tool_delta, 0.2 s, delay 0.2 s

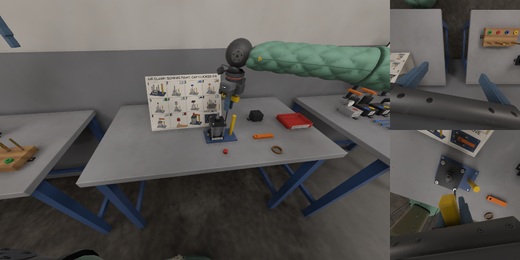R 149 298 507, 0 100 0, 73 0 68, 17. L -599 54 466, 0 100 0, -99 0 10, 110. Base. Camera 502, 0 65 76, 100 0 0

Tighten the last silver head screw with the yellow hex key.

R501501501500500397484 L500500500500500500500
